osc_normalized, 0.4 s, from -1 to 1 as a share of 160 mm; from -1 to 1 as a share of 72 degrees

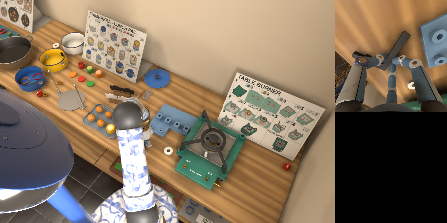R 402 254 874, 0 1 -100, 59 -81 -1, 8, tips 0 -18 146, 5 7 143, -7 8 143. Base. Camera -102 -197 2079, 49 31 -81, 54 -84 1

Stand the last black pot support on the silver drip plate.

[-0.001, -0.002, 0.141, 0.000, 0.000, 0.000, 0.93, 0.000, 0.006, -0.006, 0.018, -0.010, 0.014, -0.003, -0.007, 0.005, 0.000, 0.000, 0.000]
